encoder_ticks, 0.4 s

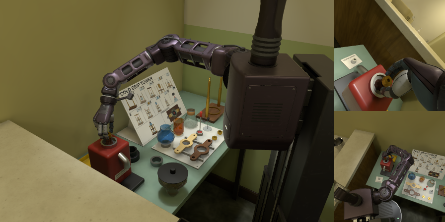R joints 91 48 -118 76 138 -46 -75, 529 -207 248, 0 -1 -100, 24 97 -1, 30, tips 12 18 105, 20 60 105, 5 60 105, -8 34 51, -18 34 46. Torso joints 782. Base. Camera 241 658 860, 6 -86 -50, -100 -7 0
3079,2598,702,2911,3613,1528,1198,30,12,18,105,20,60,105,5,60,105,-8,34,51,-18,34,46,782,0,0,2048

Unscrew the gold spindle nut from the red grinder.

3201,2621,523,3083,3445,1812,1652,30,13,17,105,20,60,105,5,60,105,-8,34,55,-17,33,49,781,0,0,2048
